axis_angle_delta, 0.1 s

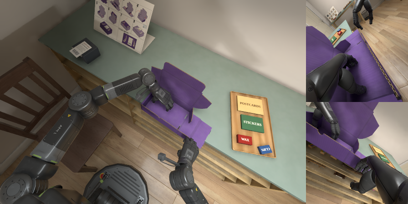R 501 -172 831, 21 9 -97, 98 -5 20, 43, tips 15 18 125, 21 76 125, 4 75 125, -12 76 121, -27 78 109. L 640 43 817, 1 -1 -100, -4 100 -1, 77, tips 15 -1 124, 21 -93 125, 4 -93 125, -13 -94 122, -28 -94 108. Base. Camera 319 -62 1602, 37 18 -91, 54 -84 5

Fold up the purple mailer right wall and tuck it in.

right position: 2.8 0.8 -0.2; rotation: 0.08 1.00 0.01 2.0; gripper: 4.3; thumb: 0.0 0.0 0.0; index: 0.0 0.1 0.0; middle: 0.0 0.1 0.0; ring: 0.0 0.0 0.0; little: 0.0 0.0 0.0
left position: -0.1 0.1 -1.4; rotation: 0.86 0.48 -0.19 1.7; gripper: 7.9; thumb: -0.2 -0.3 0.0; index: 0.0 0.0 0.0; middle: -0.1 -0.9 0.1; ring: 0.0 0.0 0.0; little: 0.0 -0.1 -0.1
base: 0.0 0.0 0.0
